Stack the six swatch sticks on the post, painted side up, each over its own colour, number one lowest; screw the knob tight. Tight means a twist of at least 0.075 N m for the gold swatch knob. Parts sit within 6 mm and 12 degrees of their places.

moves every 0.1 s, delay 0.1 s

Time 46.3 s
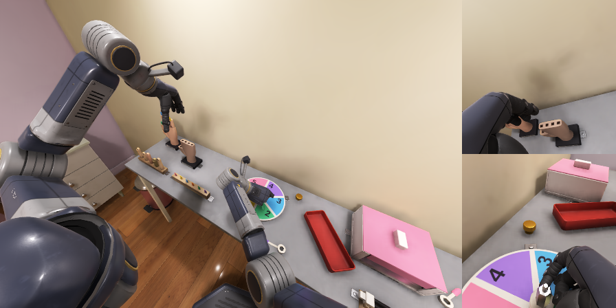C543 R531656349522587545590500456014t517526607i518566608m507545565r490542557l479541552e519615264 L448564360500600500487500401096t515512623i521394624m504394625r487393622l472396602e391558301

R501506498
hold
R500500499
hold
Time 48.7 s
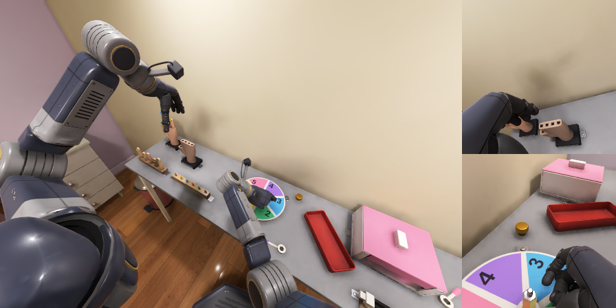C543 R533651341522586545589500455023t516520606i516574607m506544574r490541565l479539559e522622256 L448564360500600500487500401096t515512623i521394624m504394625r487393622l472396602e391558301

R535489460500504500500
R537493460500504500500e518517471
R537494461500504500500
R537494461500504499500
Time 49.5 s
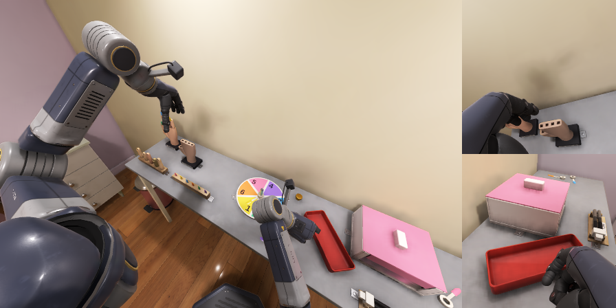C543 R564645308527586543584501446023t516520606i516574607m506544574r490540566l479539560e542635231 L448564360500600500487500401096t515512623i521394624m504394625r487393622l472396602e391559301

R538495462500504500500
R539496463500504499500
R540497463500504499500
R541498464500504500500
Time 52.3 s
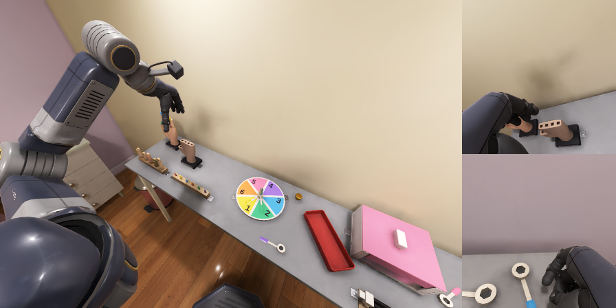C543 R703655224541586529556501417023t516520606i516574607m506544574r490540566l479539560e597611196 L448564361500600500487500401096t515512623i521394624m504394625r487393622l472396602e390558301

R520504491499502500500
R509503496
hold
hold
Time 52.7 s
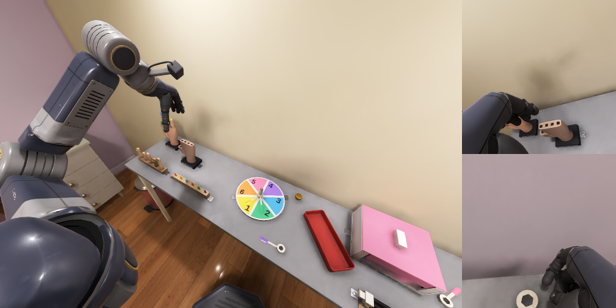C543 R711657221541587528554501416023t516520606i516574607m506544574r490540566l479539560e602608199 L448564361500600500487500401096t515512623i521394624m504394625r487393622l472396602e390558301

hold
hold
hold
R498499500
R498499500
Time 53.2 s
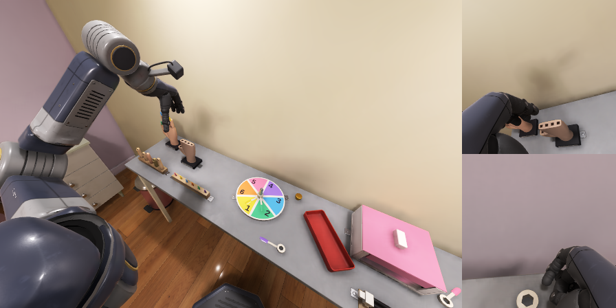C543 R710657221542587528554501416023t516520606i516574607m506544574r490540566l479539560e602608199 L448564361500600500487500401096t515512623i521394624m504394625r487393622l472396602e390558301

hold
hold
R508507502
R516513504
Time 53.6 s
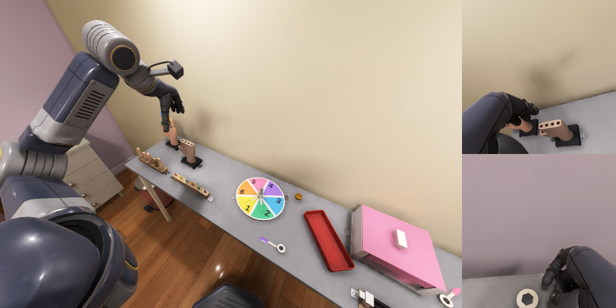C543 R712658221542587528554501416023t516520606i516574607m506544574r490540566l479539560e603607200 L448564361500600500487500401096t515512623i521394624m504394625r487393622l472396602e390558301

R512514503
R503511501
R499506499
hold
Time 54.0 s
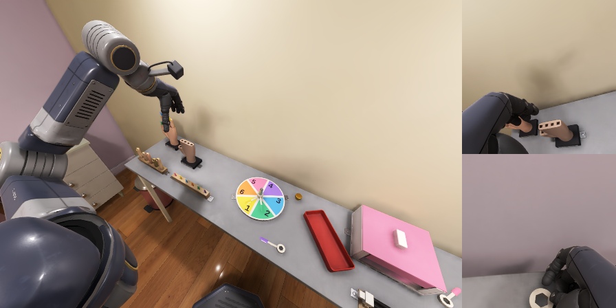C543 R715663222542587528555501416023t516520606i516574607m506544574r490540566l479539560e606606204 L448564360500600500487500401096t515512623i521394624m504394625r487393622l472396602e390558301

hold
hold
Rt501504500i501496500
Rt501505500i501495500
hold
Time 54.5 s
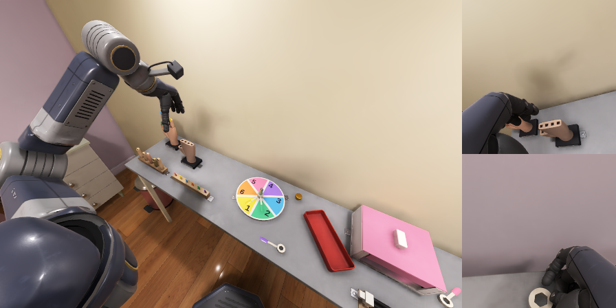C543 R715663222542587527554500416020t517522606i517572607m506544574r490540566l479539560e606606204 L448564361500600500487500401096t515512623i521394624m504394625r487393622l472396602e390558301

Ri500495500
Rt500502500i500496500
Ri500495500
Rt499499500i500499500
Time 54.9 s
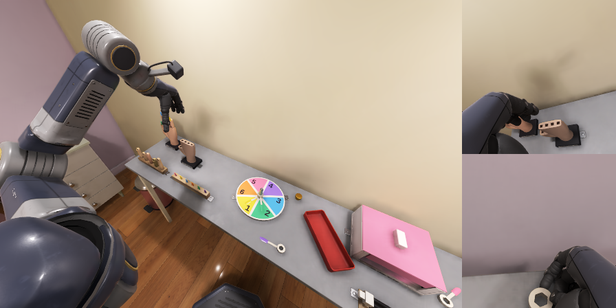C543 R715663222542587528554501416015t517525606i517567608m506544574r490540566l479539560e606606204 L448564361500600500487500401096t515512623i521394624m504394625r487393622l472396602e390558301

Rt500502499i501497499m500500498r500501498l500500499
Rt500506498i501495497m500500497r500500497l500500497
Rm500500497r500500497l501500497
Rt500504499i500495499m500500497r500500497
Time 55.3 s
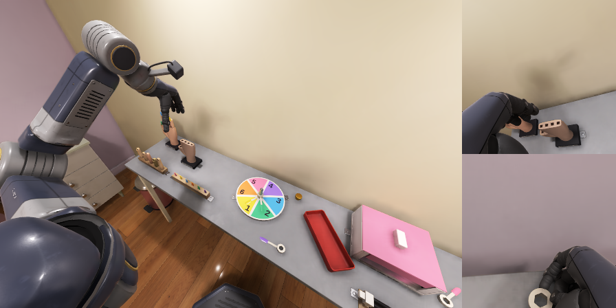C543 R715663222542587528554501416014t517526606i518566607m506544572r490540564l479539558e606606204 L448564361500600500487500401096t515512623i521394624m504394625r487393622l472396602e390558301

Rt500502499i500496499m500500497r500500497l501500498e497505506
Rm500500497r500500497l500500498e496509510
Rm500500497l500500498e496509510
Rt500502499m500500497r500501498l500501498e496508510
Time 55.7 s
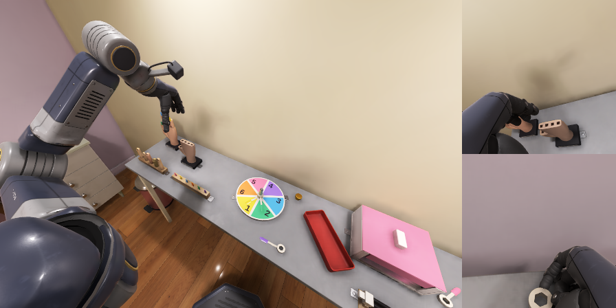C543 R715664222541587528554501416013t517527606i517566608m507544568r490540560l479539555e604609207 L448564361500600500487500401096t515512623i521394624m504394625r487393622l472396602e390559301

R499499500e496508509
R495494502500498499500e493507500
R489487503500496499500m500501499r499501499l500501499e490506488
R479484507500492500500e483507475
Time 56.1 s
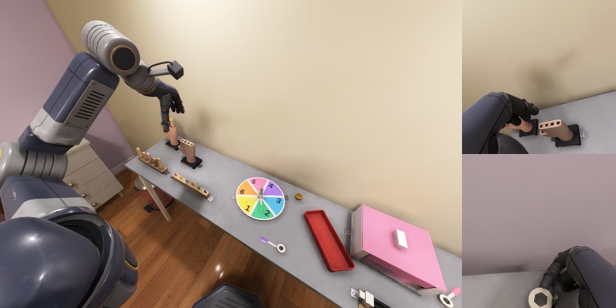C543 R713662223541587528556500417013t517527606i517566608m507544566r491541559l479540553e601612206 L448564360500600500487500401096t515512623i521394624m504394625r487393622l472396602e390558301

R467486512500487500500i501495498e474513472
R459486516500484500500t500503499i501494498r500501499e465518477
R455487518500482500500t500504498i501493497m500500499l500500499e462519484
R453488519500481500500t500505498m500500498r500501498e461518488
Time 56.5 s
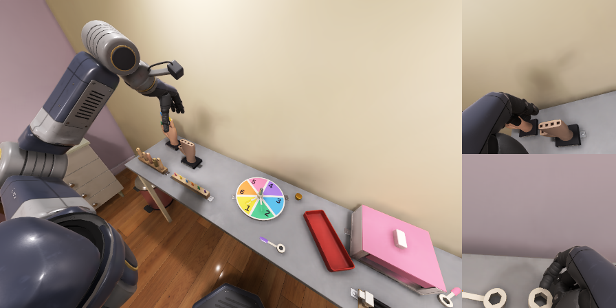C543 R699656229535587535571500430014t518527606i517566608m506545565r490542558l478541552e587619197 L448564361500600500487500401096t515512623i521394624m504394625r487393622l472396602e390558301

R453488520500480501500t500506498i501492497e462516491
R453487520500480501500t500507497i501491496r500501499l500501499
R452488519500480500500
R452488519501480500500
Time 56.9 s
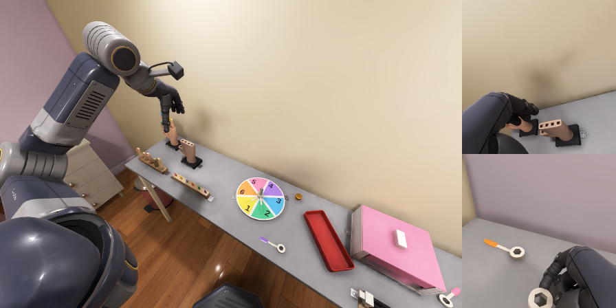C543 R678651238524587543588500452014t518527606i517566608m507545563r490543556l478542551e571626194 L448564361500600500487500401096t515512623i521394624m504394625r487393622l472396602e390559301

R453488520501480501500
R453488520500480501500
R453489521500480500500
R454490521500480500500
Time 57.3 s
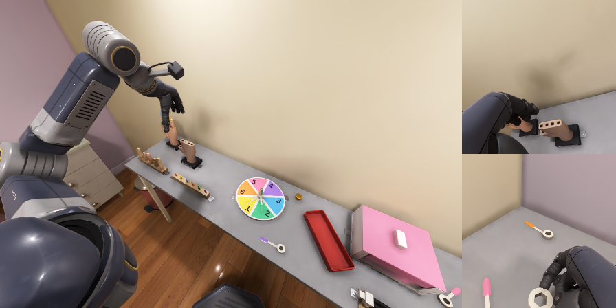C543 R657645246511587549598499480014t518527606i517566608m507545563r490543556l478542551e558629194 L448564361500600500487500401096t515512623i521394624m504394625r487393622l472396602e390559301

R454490522500480501500
R455491523500480501500
R456492524500480501500
R456493524500481501500
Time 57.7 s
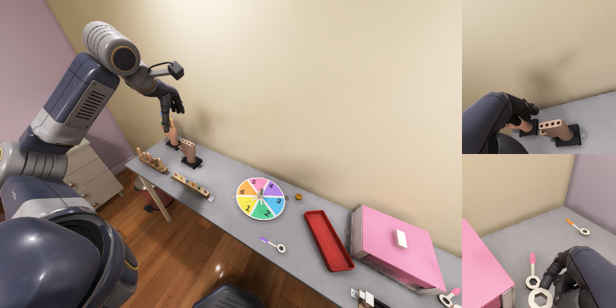C543 R637641256497587549600499508014t518527606i517566608m507545563r490543556l478542551e549629193 L448564361500600500487500401096t515512623i521394624m504394625r487393622l472396602e390559301

R456494525500481501500
R457494527500480501500e496498495
R458494528500480501500
R458495528500480501500
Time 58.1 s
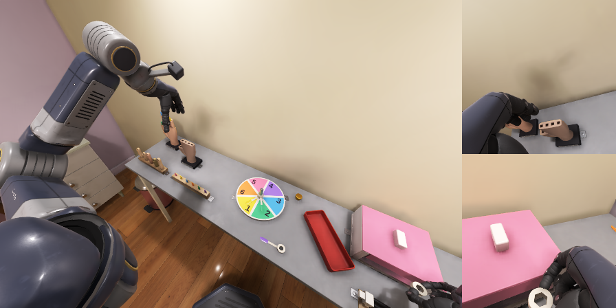C543 R618638268482587546593500536014t518527606i517566608m507545563r490543556l478542551e547628191 L448564361500600500487500401096t515512623i521394624m504394625r487393622l472396602e391559301

R459496529500481501500
R460497530500481501500
R460497532501481500500t500506498i502492497
R461497532501481500500t500505498i501492497
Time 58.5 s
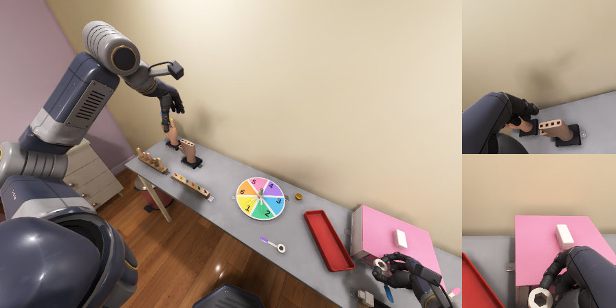C543 R599636281469587539579500561014t518527606i517566608m507545563r490543556l478542551e551628191 L448564361500600500487500401096t515512623i521394624m504394625r487393622l472396602e390559301

R462497533500481500500t500503499i501495498e513510522
R462499534500481500500t500502499e510512531
R463500535500481501500m500500501r500500501l501499501e501513541
R464500536500481501500e488513553
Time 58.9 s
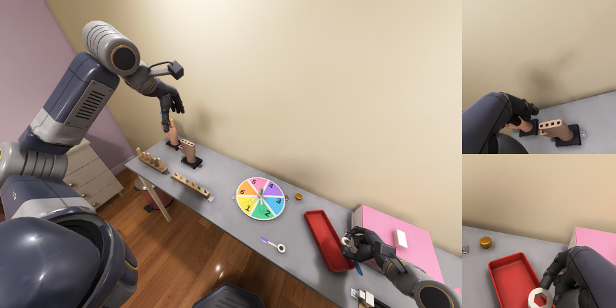C543 R582636295460587528558500581014t518527607i517566608m507545563r490543556l478542551e554633204 L448564361500600500487500401096t515512623i521394624m504394625r487393622l472396602e390558301

R464500537500481500500r500499501e471511566
R463501537500481500500e460504570
R464500538500482500500m500500501l500500501e464496564
R462501538500481500500e471490554
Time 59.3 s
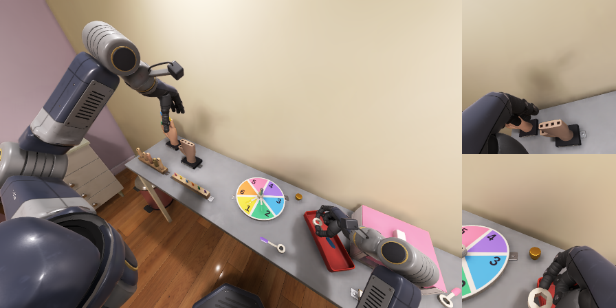C543 R565636311453587515532501595014t518527607i517566608m506545564r490542557l478541552e540635232 L448564360500600500487500401096t515512623i521394624m504394625r487393622l472396602e390559301

R465500538501481500500e479488547
R464501538501481500500
R465501538500482500500t499503498i501494497l501500499
R465501537500482500500t499504498i501493497m500500499r500501499
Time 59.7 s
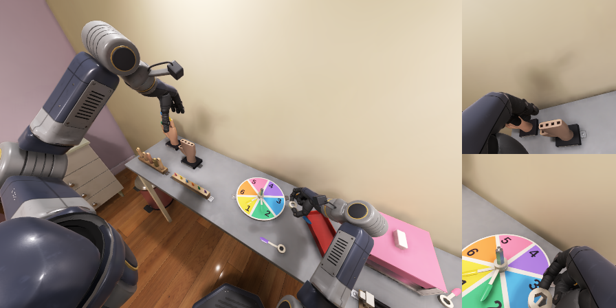C543 R549637328450587501504501600014t518527607i517566608m506545565r490542557l478541553e533629250 L448564360500600500487500401096t515512623i521394624m504394625r487393622l472396602e390558301

R465502536501482500500t499505498m500500498
R467503534501484500500t500506498i501492497l500501499
R471504530501486500500t500507497i501491496
R478507523501489500500
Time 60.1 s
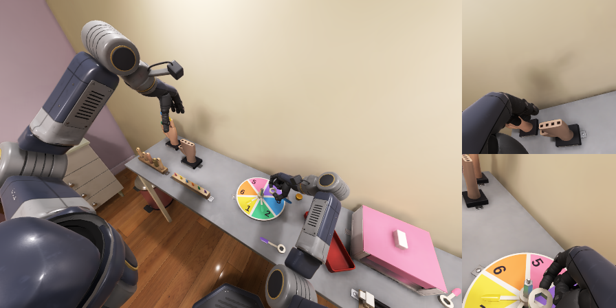C543 R534638343452587488478501597014t517527607i517566608m507545563r490543557l478542551e531622263 L448564360500600500487500401096t515512623i521394624m504394625r487393622l472396602e391558301

R486510514500493500500r499500499e498491513
R494508506500497501500
Rt500504498i501493497
R501500499501500500500t500502499i501495498
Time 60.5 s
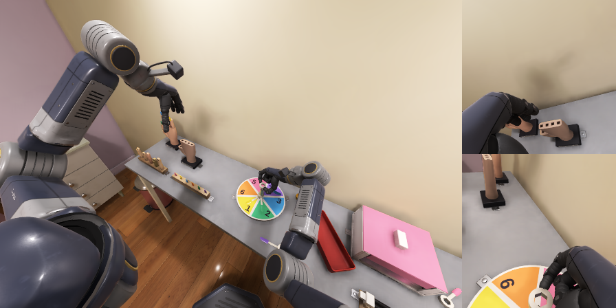C543 R528641348453586483468501595014t517527607i517566608m507545563r490543556l478542551e531619267 L448564360500600500487500401096t515512623i521394624m504394625r487393622l472396602e391558301

Rm500500501r500500501l500499501
hold
R501504497500501500500m500500502r500500501
R502509496501502500500
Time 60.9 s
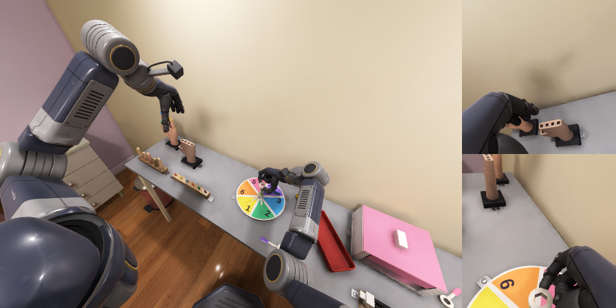C543 R528642348453587484468500595014t517527607i517566608m506545564r490543557l478541552e531620266 L448564360500600500487500401096t515512623i521394624m504394625r487393622l472396602e391558301

R502509496501502500500
R501507498
R501507499
R501508499
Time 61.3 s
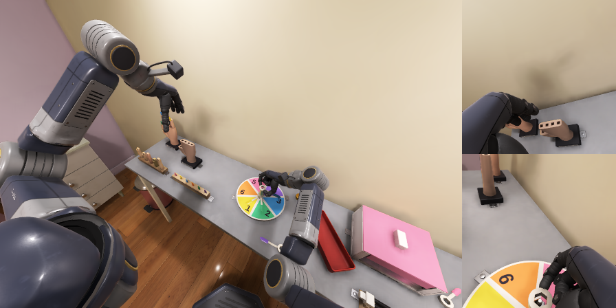C543 R529646348453587485470500595014t517527607i517566608m506545565r490543557l478541552e531621264 L448564360500600500487500401096t515512623i521394624m504394625r487393622l472396602e391558301

R501510499
R500514499
R501516499
R501516498
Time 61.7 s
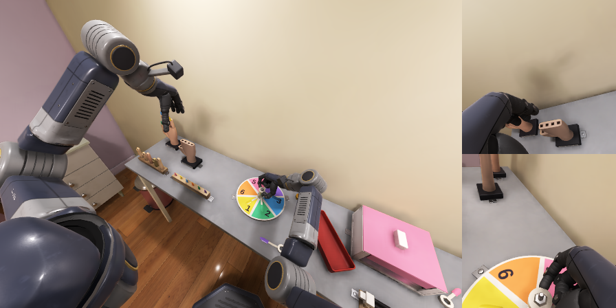C543 R529651348453587485470500595014t517527607i517566608m506545565r490543557l478541552e532622263 L448564360500600500487500401096t515512623i521394624m504394625r487393622l472396602e391558301

R501512499
R501506499
R501502499
hold
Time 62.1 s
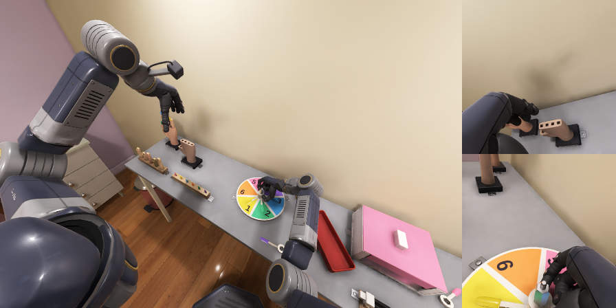C543 R529655348453587485470500595014t518527607i517566608m506545565r490543557l478541552e532623262 L448564360500600500487500401096t515512623i521394624m504394625r487393622l472396602e391558301

hold
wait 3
R502499498
hold
Rr500500501l501500501
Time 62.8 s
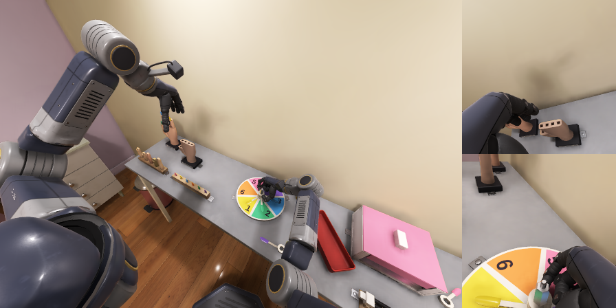C543 R529655348453587485470500595014t518527607i517566608m506545565r490543557l478541552e532623262 L448564360500600500487500401096t515512623i521394624m504394625r487393622l472396602e391558301

Rt500503498i501494497l501500500
Rt500504498i501493497m500500499r500500499
Rt500502499i501496498r500500499
Rt500501500i500499500m500500501
Rt500499500i500501500m500500501
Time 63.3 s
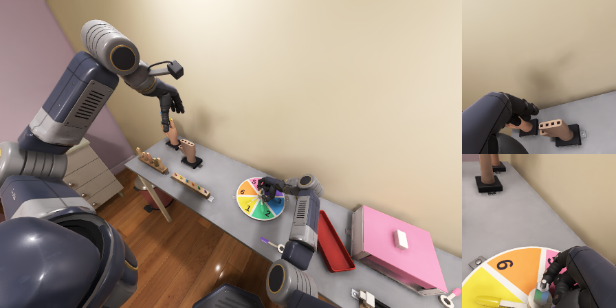C543 R529655348453587485470500595014t518527606i518566608m506545564r490542557l478541552e532623262 L448564360500600500487500401096t515512623i521394624m504394625r487393622l472396602e391558301

Rt499497500i499502500
Rt499496500i499503500
hold
Rt500499500
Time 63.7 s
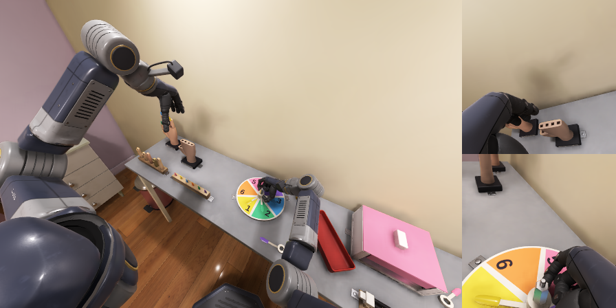C543 R529655348453587485470500595019t517523607i517570609m506545565r490542557l478541552e532623262 L448564360500600500487500401096t515512623i521394624m504394625r487393622l472396602e391558301

Ri500501499m500499503r500499504l500499502
Rm500499505l501497503
Rm500500506l500499505
Rm500500505r500500502l500500504
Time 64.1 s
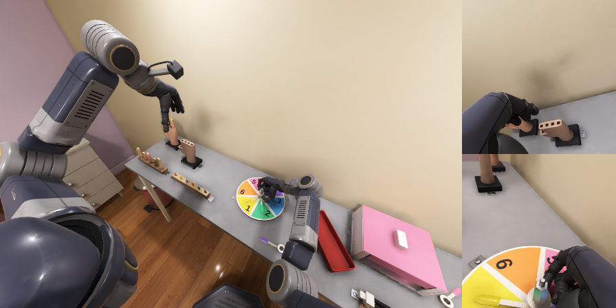C543 R529655347453587485470500595019t517523607i517571608m506544569r490541561l479539555e532623262 L448564360500600500487500401096t515512623i521394624m504394625r487393622l472396602e391558301

R501499499m500500504r500500502
Rr500500502l501500502
R502496499t499497500i499503500r500500502
R507490500r500500502
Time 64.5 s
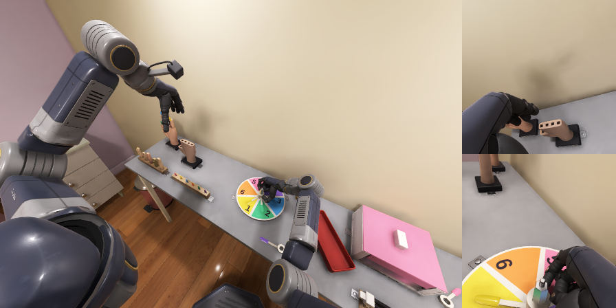C543 R529655347453587485470500595020t517523607i517571608m506544574r490541563l479539558e532623262 L448564360500600500487500401096t515512623i521394624m504394625r487393622l472396602e391558301

R515484497i500502500l500500501
R526483487500499500500r500499501
R533486476500497501500r500499501e509501501
R532493465500496501500e508505493
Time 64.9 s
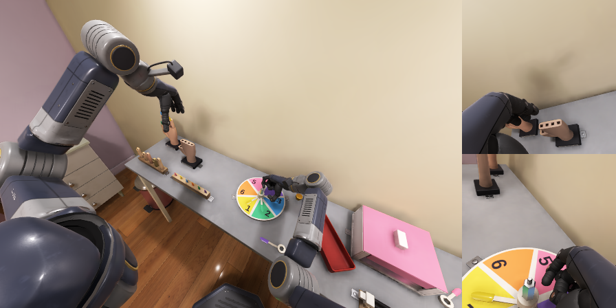C543 R538649344453587485469500595024t516520607i517574608m506544574r490541565l478539559e535623263 L448564360500600500487500401096t515512623i521394624m504394625r487393622l472396602e391558301

R525498457500497500500r500500501e506511483
R516500451500497500500r500500501
R507500448
R501500447499497501500
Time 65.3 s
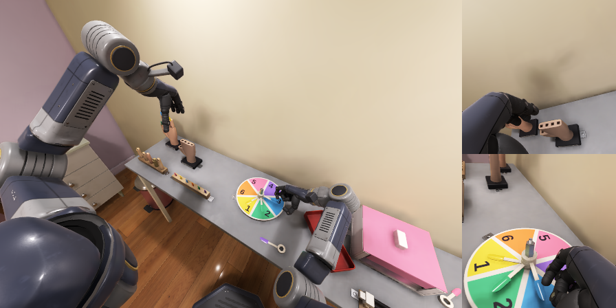C543 R547648326453587483465499594024t516520607i517574608m506544574r490540566l478539559e537629252 L448564360500600500487500401096t515512623i521394624m504394625r487393622l472396602e390558301

R498501448
R497502451499498500500
R497505455
R497509460500498501500
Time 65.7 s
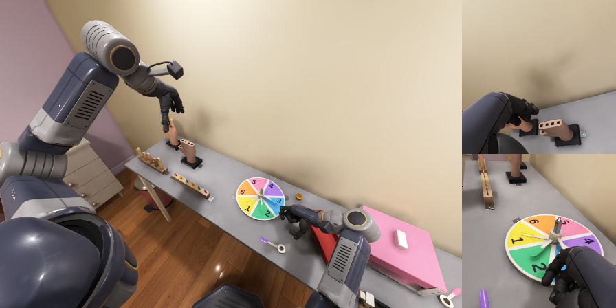C543 R546649304454587482463500593024t516520607i517574608m506544574r490540566l478539559e543635230 L448564360500600500487500401096t515512623i521394624m504394625r487393622l472396602e391558301

R498512468
R499515481
R500515492
R500509497
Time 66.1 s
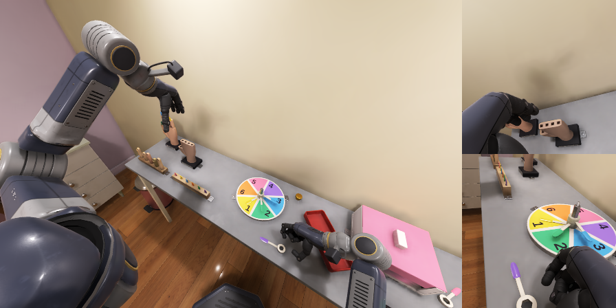C543 R546655293454587481461500592024t516520607i517574608m506544574r490540566l478539560e551635214 L448564361500600500487500401096t515512623i521394624m504394625r487393622l472396602e390558301

hold
hold
hold
R492508499
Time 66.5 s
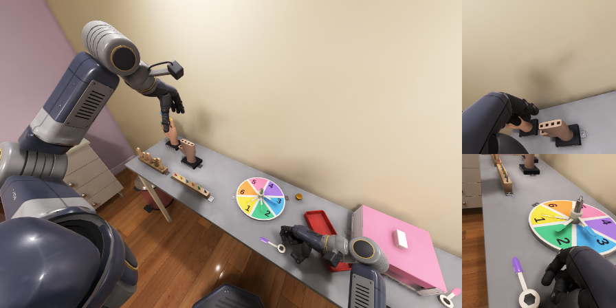C543 R546656293454586481461500592024t516520607i517574608m506544574r490540566l478539560e551635213 L448564360500600500487500401096t515512623i521394624m504394625r487393622l472396602e391558301

R484517500500499499500
R488518499e512497488
R496513499500500500500e508498493
R500507499
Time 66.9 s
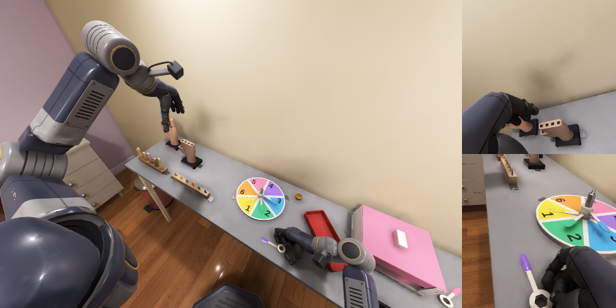C543 R541663293454587480460500592024t516520607i517574608m506544574r490540566l478539560e556634208 L448564360500600500487500401096t515512623i521394624m504394625r487393622l472396602e391558301

hold
R501501499
hold
Rt500504500i500496500
Rt500505500i500495500
Ri500495500
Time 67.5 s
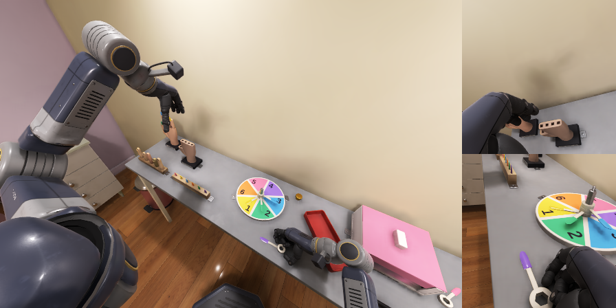C543 R541663293454587480461500592021t517521606i517571607m506544574r490540566l478539560e556634208 L448564361500600500487500401096t515512623i521394624m504394625r487393622l472396602e391559301

Rt500503500i501495500
Rt500502500i501495500
Rt500502500i501495500
Rt499499500i500499500
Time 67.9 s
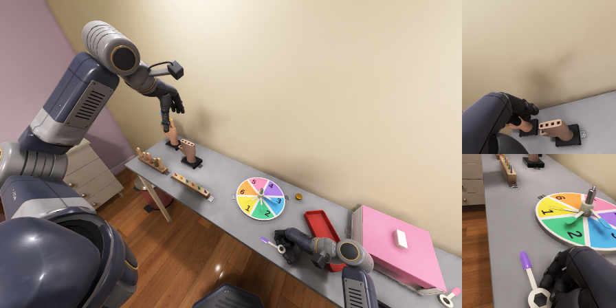C543 R541663293454587480461500592015t518525606i518566608m506544574r490540566l478539560e556634208 L448564361500600500487500401096t515512623i521394624m504394625r487393622l472396602e391559301

Rt499503499i500497498m500500498r500500498l501500499
Rt500506498i501495497m500500497r500500497l501500497
Rt500507498i501494497m500500497r500500497
R500499499t500507498i501492497m500500497r500500497l501500497
